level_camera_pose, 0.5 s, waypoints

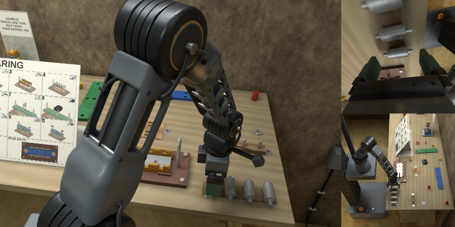R 135 613 543, 1 100 0, -14 1 -99, 94. Base. Camera 1522, 2 60 80, 100 -3 0
R534653386501600500486501401094 B500500500

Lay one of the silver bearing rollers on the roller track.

R533662386500600500486500401094
